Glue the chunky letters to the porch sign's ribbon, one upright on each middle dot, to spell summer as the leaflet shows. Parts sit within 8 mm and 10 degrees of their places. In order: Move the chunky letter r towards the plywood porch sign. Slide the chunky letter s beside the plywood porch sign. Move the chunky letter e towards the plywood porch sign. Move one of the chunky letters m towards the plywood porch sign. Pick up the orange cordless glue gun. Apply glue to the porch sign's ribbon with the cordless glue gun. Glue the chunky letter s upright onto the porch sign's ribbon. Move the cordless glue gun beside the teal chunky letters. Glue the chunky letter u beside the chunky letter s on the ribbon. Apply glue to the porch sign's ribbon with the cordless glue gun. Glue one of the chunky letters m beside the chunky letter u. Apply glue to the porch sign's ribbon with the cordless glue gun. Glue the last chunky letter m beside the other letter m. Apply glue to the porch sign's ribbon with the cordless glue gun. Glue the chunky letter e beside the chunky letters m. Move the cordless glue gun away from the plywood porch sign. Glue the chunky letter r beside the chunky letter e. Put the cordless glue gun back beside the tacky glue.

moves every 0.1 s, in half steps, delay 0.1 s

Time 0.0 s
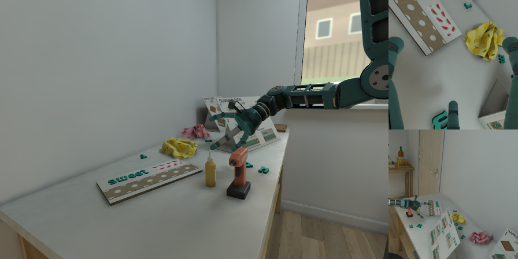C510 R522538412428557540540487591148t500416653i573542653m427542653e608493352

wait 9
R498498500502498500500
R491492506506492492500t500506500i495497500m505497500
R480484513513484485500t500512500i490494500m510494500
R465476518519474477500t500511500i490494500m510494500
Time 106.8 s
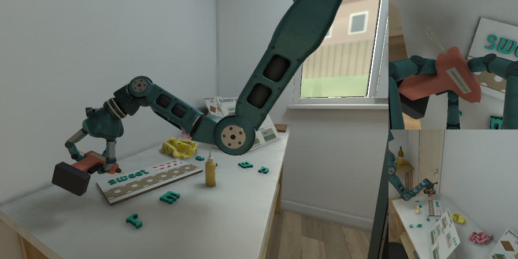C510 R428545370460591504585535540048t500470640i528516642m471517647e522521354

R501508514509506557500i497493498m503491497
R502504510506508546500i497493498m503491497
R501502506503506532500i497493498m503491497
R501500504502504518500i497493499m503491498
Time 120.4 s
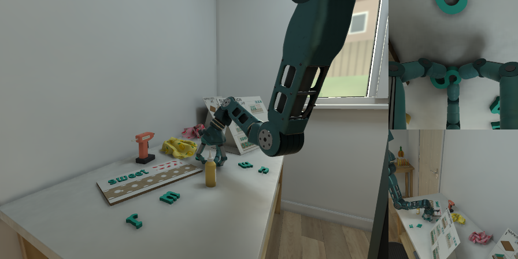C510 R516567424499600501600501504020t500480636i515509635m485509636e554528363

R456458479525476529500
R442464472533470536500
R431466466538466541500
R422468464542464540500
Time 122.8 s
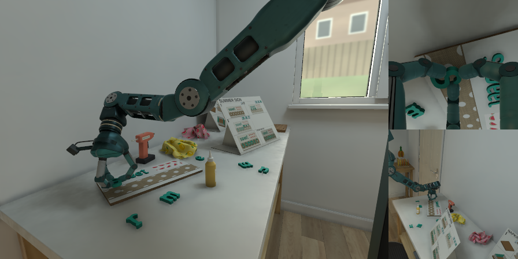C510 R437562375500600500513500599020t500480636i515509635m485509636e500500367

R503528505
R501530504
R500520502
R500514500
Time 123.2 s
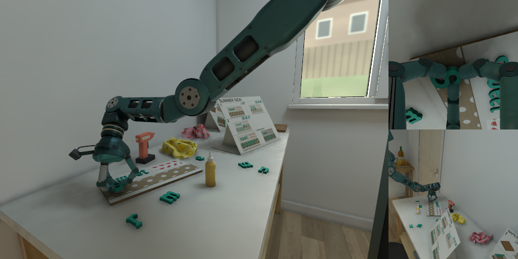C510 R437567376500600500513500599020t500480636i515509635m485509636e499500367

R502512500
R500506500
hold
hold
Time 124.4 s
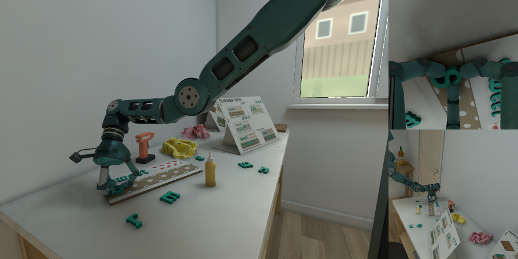C510 R437568376500600500513500599024t500478636i517510636m483510636e500500367

R500476502t500490501i510506500m490506500
R501470506501498506500t500487507i514508508m486508508
R503468512505498513500t500485514i516509515m488507513
R505468521510498524500t500487513i511506512m487508514
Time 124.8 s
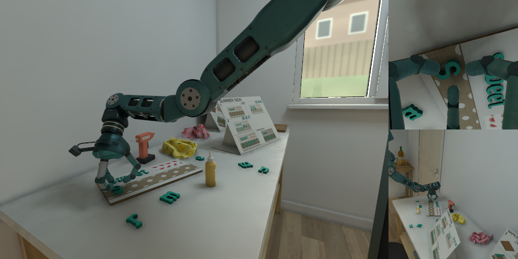C510 R437562377497600501512499599050t500466641i529517641m471517641e503503367

R509468529516498533500t500492508i508505508m491505509
R513472538520496543500
R515476546524496550500
R518480553525496558500
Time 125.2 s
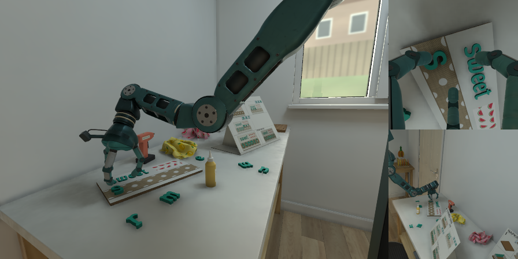C510 R439555384471595512511491599074t500456652i540523652m460523652e517516364

R522484561528496559500t500498500
R526486568529498555500
R527490576530498551500
R529492582529498549500
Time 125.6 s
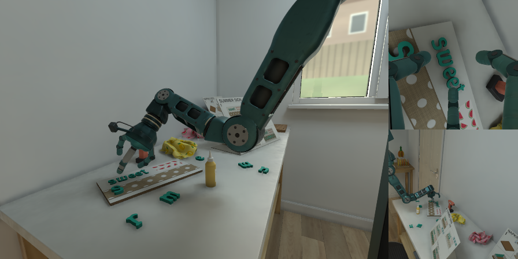C510 R442551398436571528516476596076t500454652i540523652m460523652e535525361

R529494584529500545500
R529494582528502541500
R528494578527502539500
R525494574527500539500
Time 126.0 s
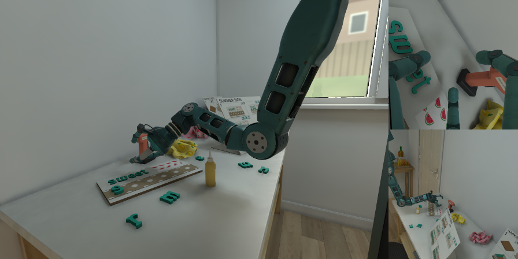C510 R448548415418541539525464590076t500454652i540523652m460523652e544528360

R522496571527500537500
R519498567524502534500
R516498562521502530500
R511496549517502523500
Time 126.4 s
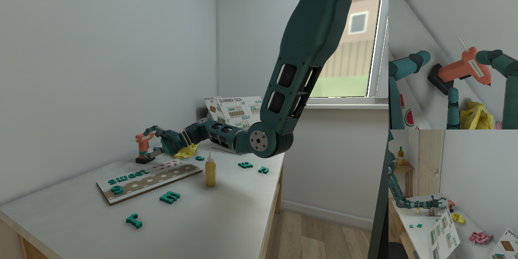C510 R452547430411511544536457583076t500454652i540523652m460523652e546527365

R508496535512502516500
R504498518506500509500
hold
R500498500
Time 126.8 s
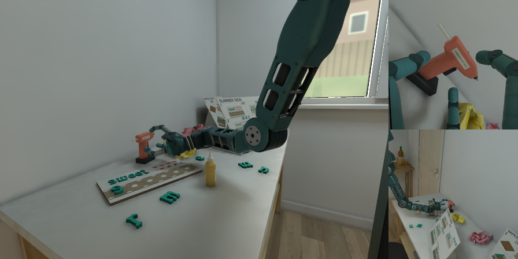C510 R454546436411499545541455579076t500454652i540523652m460523652e545525368

hold
R498500500t500503499i498499499m502499499
R487500507t500503500i497498500m504498500
R473500516t500508500i490494499m510494499
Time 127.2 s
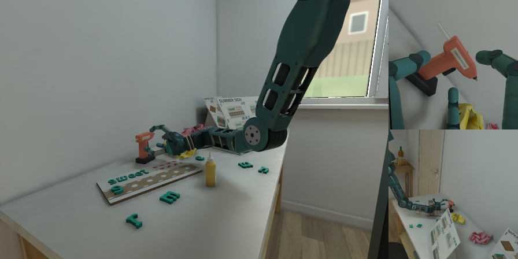C510 R454546437411498545541455579075t500454652i539523652m460523652e545525368

R463500525t500501499i499500499m501499499
R457500526500498500500t500499499
R456500524i504502500
R463500519
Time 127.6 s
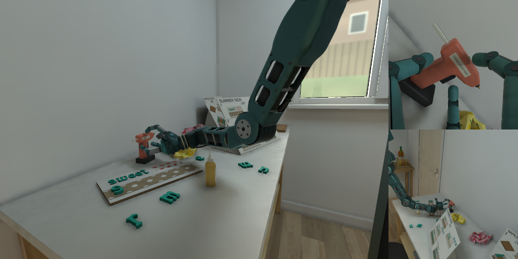C510 R446546441410498544540455580068t500457651i536521651m464521651e537520377

R474500512
R485500507
hold
R498500500
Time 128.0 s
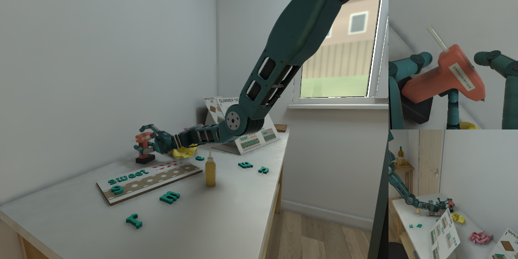C510 R441546444410498544540455580070t500457651i537522651m463522651e534517381

hold
hold
Rt500503496i498499496m502499496
Rt500505493i496498493m504498493
Ri496498493m504498493
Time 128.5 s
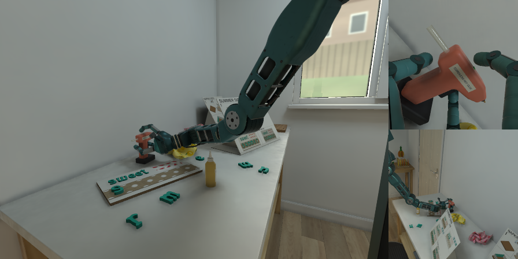C510 R441546444410498544540455580064t500460647i535520648m465520647e534517381

Rt500505494i496498494
Rt500504495i496498493m499501502
Ri499500500
Rt500501498i501500502
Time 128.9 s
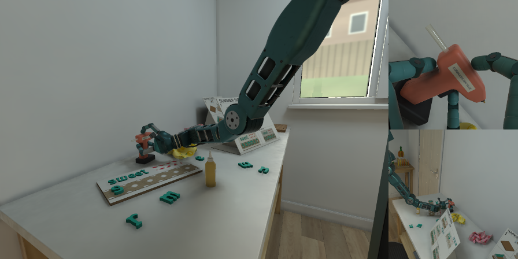C510 R441546444410498544540455580058t500466640i532518641m465520646e534517381

Rt500501498
Rt500502497
Rt500502497
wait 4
Rt500500501
Rt500499505i495497499m506497499
Rt500502504i490494497m511494497
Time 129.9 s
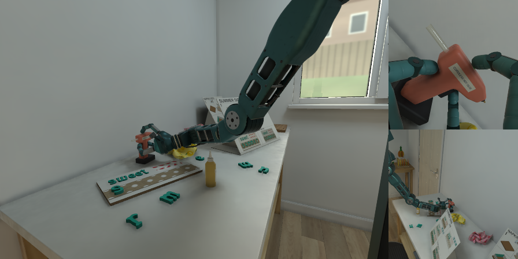C510 R441546444410498544540455580057t500468637i533519644m465520647e534517381

Rt500506501i487492495m514492495
hold
Rt500505498
Rm508495497
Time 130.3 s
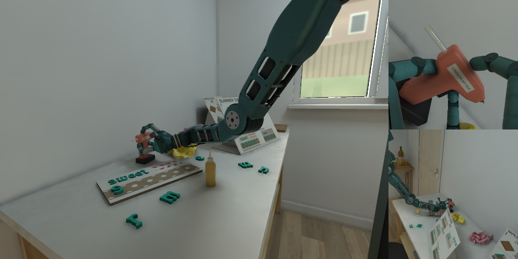C510 R441546444410498544540455579049t500469641i530517643m471517646e534517381

hold
hold
R502492498
R502480498
R499466494496500499500i491494496
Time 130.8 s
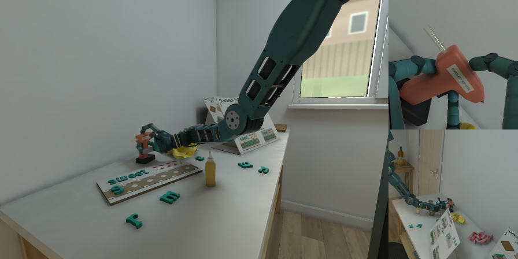C510 R441545444410499544540455580048t500469640i528516643m471517645e535518380

R493460487489502496500t500506497i494496497
R488458474478502493500i494496498
R483460463469502489500i494496498m507495498
R481468453462502486500
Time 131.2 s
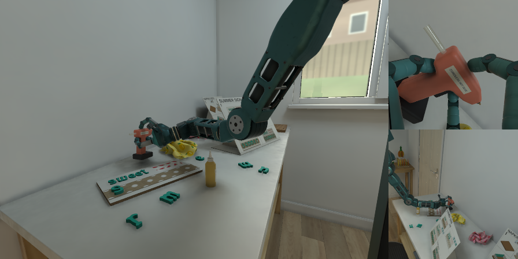C510 R439537440411508545539462584048t500468640i527516642m471517645e535520375

R480480449458504487500i494495498m507495498
R484494455460504488500i494495497m507495497
R488500466469504491500i495495497m506495497
R496500480482502494500i495495497m506494497
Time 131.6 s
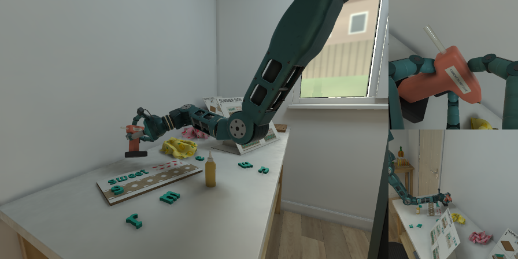C510 R436535431414526543539481590048t500468640i527516642m471517646e535521372

Ri495495498m506494497
Ri495495498m506494497
Rt500507497i495494498m506494497
Ri495494498m506494497
R500498500i495494498m506494497
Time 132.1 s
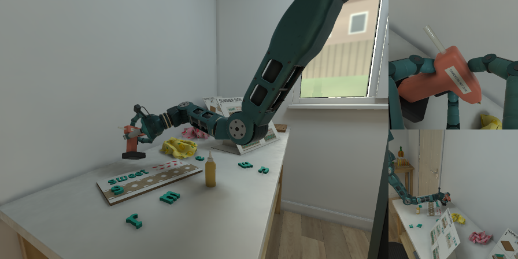C510 R435535429415532541539487591048t500468640i527516642m471517646e534521372

R500494500i496494498m506493497
R500482500i496494498m505493497e500484500
R500466500i496494498m505493497e500466500
R500452500i496494498m505493497e500456500
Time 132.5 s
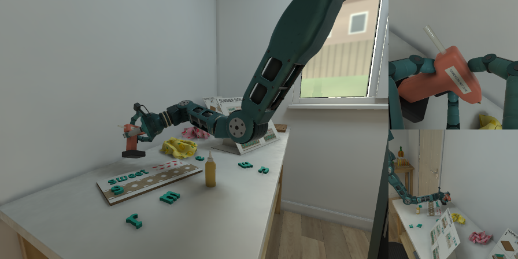C510 R435531429415532541539487591048t500468640i527516642m471517646e534518372

R502446498i496494498m505493497e500456500
R502446500i496493498m505493497e500456500
R502454500i496493498m505493497e500456500
R500458500i496493499m505493498e500456500
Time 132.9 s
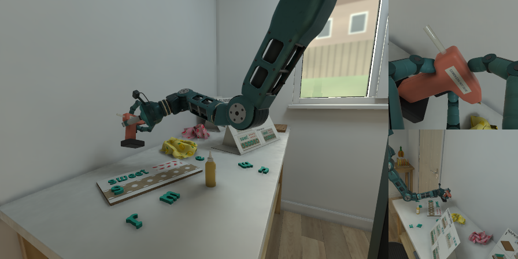C510 R435521429415532541539487591048t500468640i527516642m471517646e534509372

R500460500i497493499m505493498e500456500
R500470500t500508497i497493499m504493498e500460500
Ri497493498m505492497e500478500
Ri496493498m505492497
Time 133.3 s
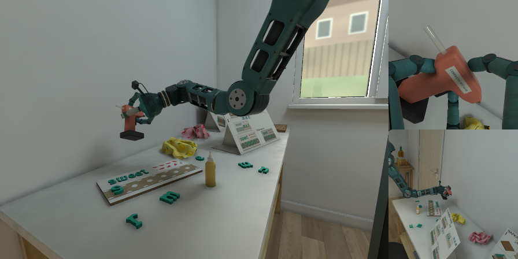C510 R435515429415532541539487591048t500469640i528516643m471517646e534501372

Ri496493498m505492497
Ri497493498m504492497
Rt500508496i497493498m504492497
R501498496498500498500i497493498m504492497
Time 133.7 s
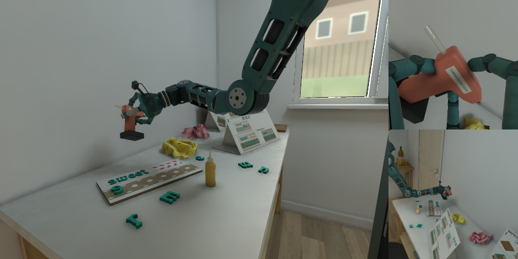C510 R435515429415532541539487591048t500468640i528516643m471517646e534501372

R498508484489502498500i497493498m504492498
R495520470481506496500i497493498m504492498
R494534454470510493500i497493498m504492498
R493542440461512490500i497493498m504492497
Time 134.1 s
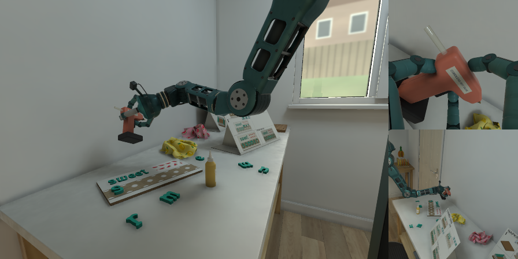C510 R434520424417540540543498590048t500469640i528516643m471517646e534503369

R492550430452514488500i497493498m504492497
R493556424448516489500i497493498m504492497
R494558419445520492500i497493498m504492497
R497558415446522496500i497493498m503492497
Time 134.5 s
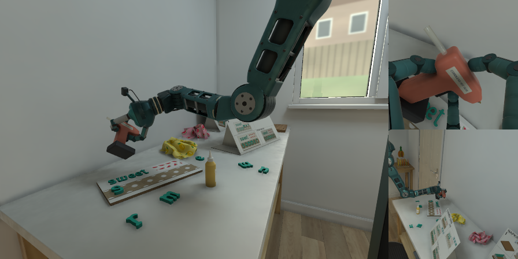C510 R432532408425559531554526580047t500469640i528516643m471517646e536505362

R502554411447522502500i497493498m503492497
R506552408448522508500i497493499m503492498
R509548412451522509500i497493499m503492498
R511540422457520508500i497493498m503492498
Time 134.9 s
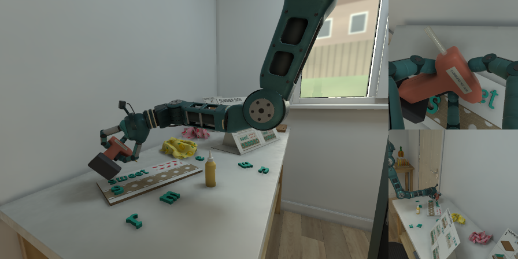C510 R433543389428566520564553555048t500469640i528516643m471517646e542509352

R510532436464516506500i497493498m504492498
R508522455474512504500i497493498m504491498
R503510477i497493498m504491498
R503502493496502501500i497493498m503491497
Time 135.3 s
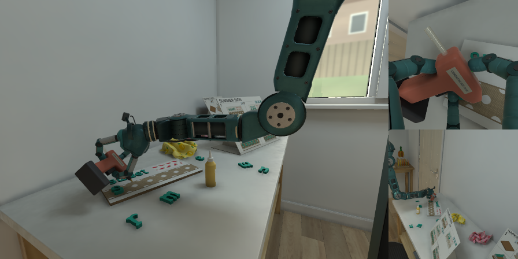C510 R435549379427567514567564538047t500470640i528516643m471517646e547510348

R500498500i497493498m503491497
Ri497493498m503491497
Ri497493498m503492497
Ri497493498m503491497
Rt500513493i488487493m513486492
R500498500498500500500t500520488i479482486m523480485
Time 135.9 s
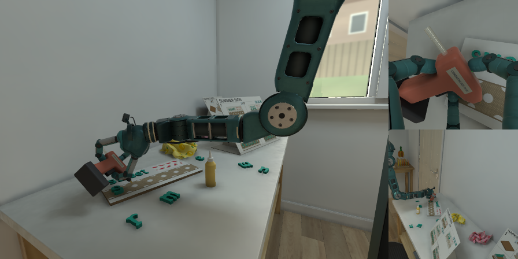C510 R435549379427567514567564538047t500470640i528516643m471517646e547510348

Ri478482486m522481486
Ri478481486m518483488
Rt500519489i478481486m516484489
Ri478481486m516484490
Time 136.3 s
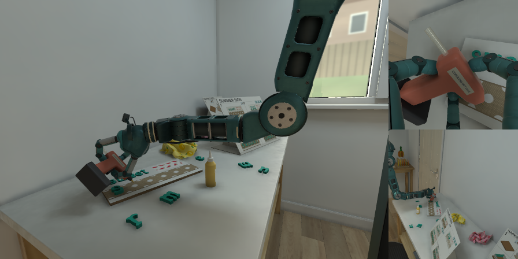C510 R434549379427567514566564538042t500471639i528516642m476514644e546510348

Ri478481485m516485489
Ri478480486m516485490
Rt500520487i478480485m516485489
R502496500t500514492i483483490m509488494
Rt500511493i488485493m505491496
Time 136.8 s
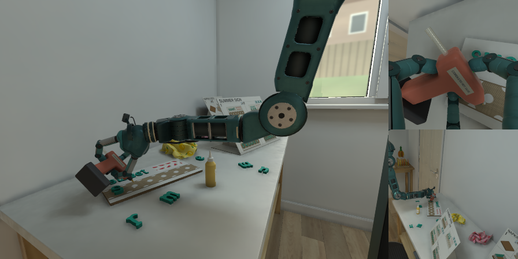C510 R434549379427567514566564538042t500471640i528516642m476514644e547510348

R500496500t500509494i491486495m501492498
R500496500t500507495i493488496m500493499
R500490500t500506496i494490497m499493499
R502482500i496491498m500493499
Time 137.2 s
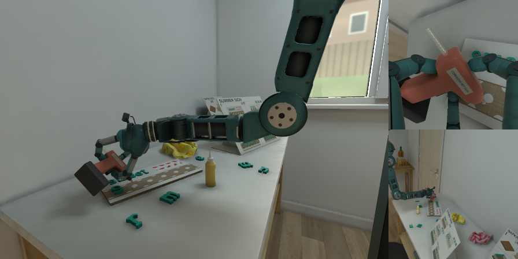C510 R434548379427567514566564538046t500470640i528516642m472516646e547510348

R510474508504498499500t500506497i497492498m501493498
R525470521510496498500t500505497i497493498m501492498
R546474539519494494500t500505498i498494499m502493498
R566482555526490490500i498494499m502492498
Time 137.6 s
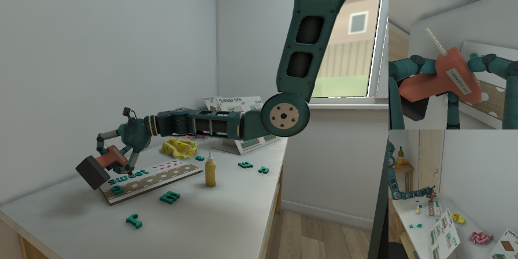C510 R437544381427567515566562541048t500469640i527516642m470517646e548510348

R579488568534488488500t500506497i498494499m502493498
R586490573538488485500i498494499m502493498
R591488574542488484500i498495499m502493498
R594488571542488488500t500505498i498495499m502493498
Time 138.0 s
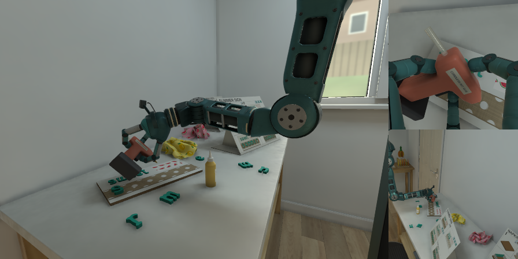C510 R455540396432568528567542562048t500470640i528516642m470517646e555511346

R594488569545490492500i498495499m503492498
R595488565548492495500i498495499m503492498
R592488561549492497500i499495499m503492498
R589490556547494500500t500505497i499495499m503492498
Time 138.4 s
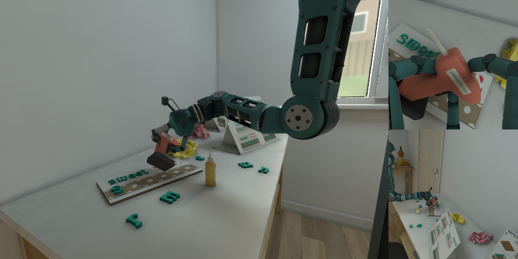C510 R474538410433559545563515576048t500469640i528516642m470518646e560511342

R586490554548496502500i499495499m503492498
R588492552548496502500i499495500m503492498
R587494550548496502500i499495500m503492498
R585498548546498504500i499495500m503492498
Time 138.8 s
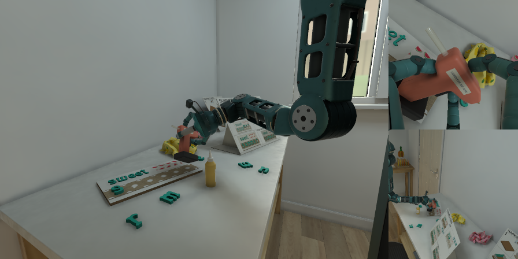C510 R491535421430543557560492579048t500469639i528516642m470518646e561511339

R585502548544500504500t500505498i499495499m503492498
R587506548544500504500i499495499m503492498
R584508545540500503500i499495499m503492498
R580510543538500504500i499495499m503492498
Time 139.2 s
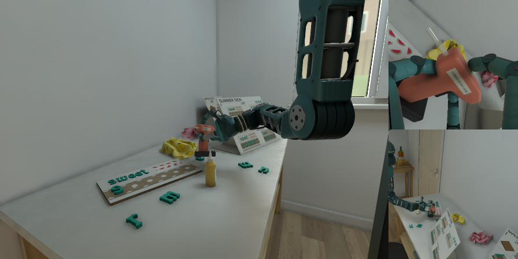C510 R511536432428518567560466573048t500470639i528516643m470518646e560511341

R570510537532502505500i499495499m503492498
R553508527524502505500i499495499m503492498
R532512515515502501500i499495499m503492498
R514520507i499495499m503492498
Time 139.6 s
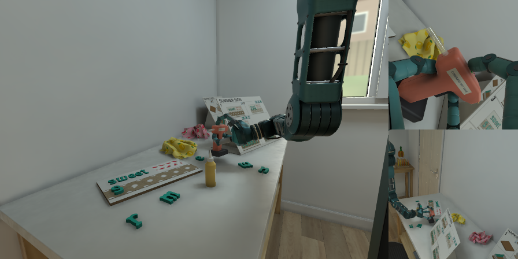C510 R524537439428501569561454564048t500470639i528516643m470518646e562511348

R502528502i499495499m504492498
R500528500i499495499m504492498
R500524500i499495499m504492498
R500516500i499495499m504492497
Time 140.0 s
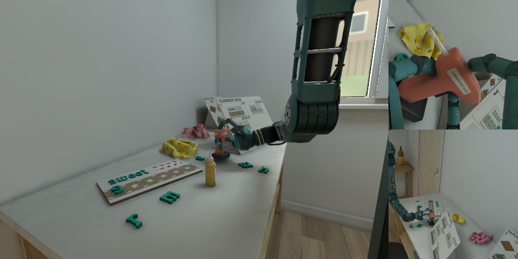C510 R525543439428500570561452563048t500470639i528516643m470518646e563511350

R500510500i499495499m504492497
Ri499495499m504492498
Ri499495499m503492498
Ri498495498m503493498
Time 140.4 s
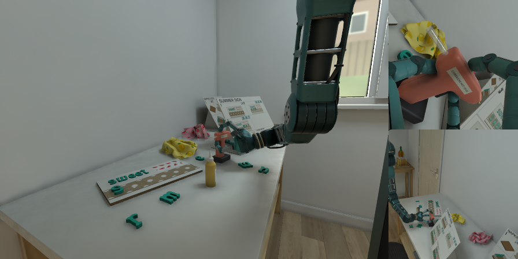C510 R525544439428500570561452563048t500470639i528516643m470517646e563511351

Ri498495499m504494499
Rt500502499i499498499m501497499
R502502498t500500501i500500501m500500501
Rt500500501i501500502m499500502
R502502498t500499502i501501503m499500503
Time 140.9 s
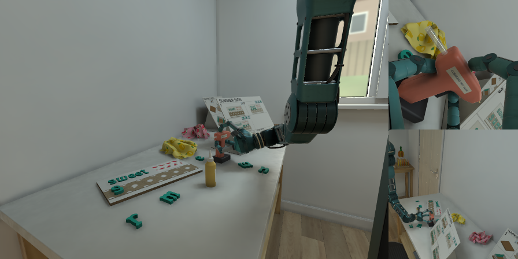C510 R525545439428501570561452563051t500468641i529517644m469518647e563511351

R504500499t500498504i502501504m499501504
Rt500498504i502501504m499501504
R503498497t500500503i501500502
R506498492t500501501m501499499
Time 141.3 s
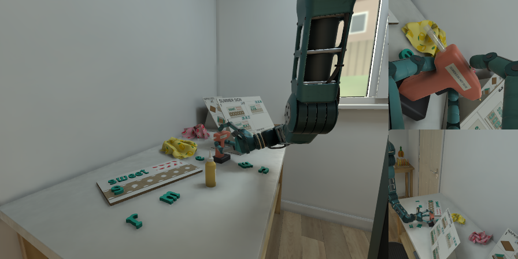C510 R526545439428501570561452563056t500465645i531518649m467519652e563511350

R513498485m502499497
R523498476
R534496468t500501499m501500498
R544490459
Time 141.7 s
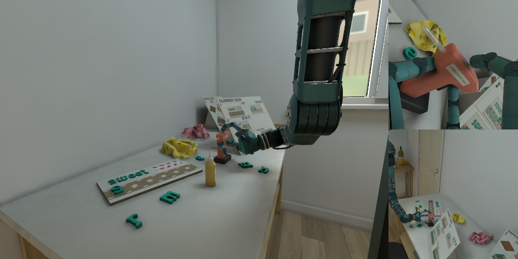C510 R530544434428501570561452563054t500466645i531518648m469518649e562511347

R535490465
R516494482
hold
hold
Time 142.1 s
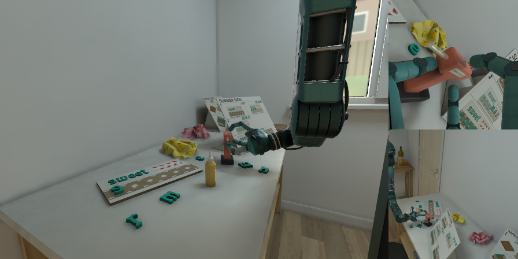C510 R535543429428501570561452563054t500466645i531518648m469518648e562511344

hold
hold
R499502496493504497500t500495501i502501496m498501496
R496506493482508494500i497498488m503498488
